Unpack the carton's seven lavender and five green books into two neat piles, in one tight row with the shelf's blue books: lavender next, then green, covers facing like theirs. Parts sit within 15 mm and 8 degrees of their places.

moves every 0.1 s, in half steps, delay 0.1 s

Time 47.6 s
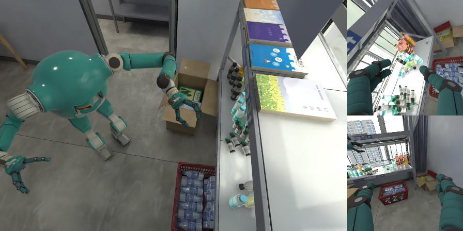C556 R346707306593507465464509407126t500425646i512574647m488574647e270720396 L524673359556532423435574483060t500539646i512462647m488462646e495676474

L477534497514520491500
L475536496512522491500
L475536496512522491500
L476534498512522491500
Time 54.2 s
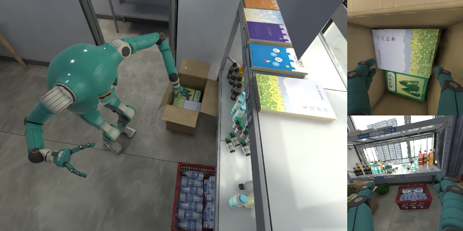C556 R399707324600507494494509401126t500425646i512574647m488574647e299721386 L521793491527596491408528528126t500573646i512429646m488429647e478686545

L503550499502500501500e500540484
L501528498
L500512500
L500504500500500500500
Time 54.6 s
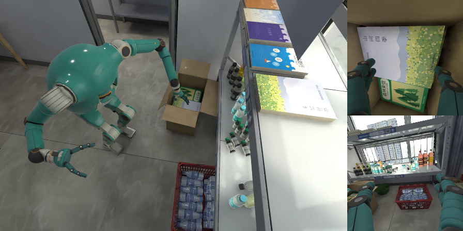C556 R399707324600507494494509401126t500425646i512574647m488574647e299721386 L521805491525597493408526528126t500573646i512429646m488429647e478696541

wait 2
L500500500
hold
L495508502501500503500
L484520505502498505500
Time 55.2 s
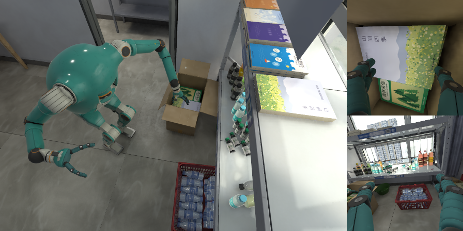C556 R399707324600507494494509401126t500425646i512574647m488574647e299721386 L521805491525597493408526528126t500573646i512429646m488429647e478696541

L477526506502498508500
L475530509502498508500
L479536505502498505500
L487548502500500500500
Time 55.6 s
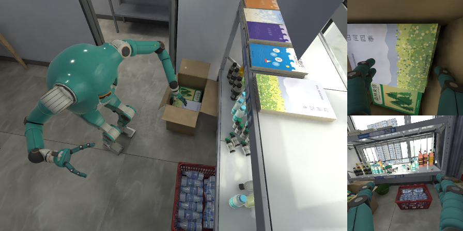C556 R399707324600507494494509401126t500425646i512574647m488574647e299721386 L516812492519598495406520527125t500571646i512429646m488429647e477701539

L492550502
L494542503t500502499
L502528501499500497500t500503498
L511512497
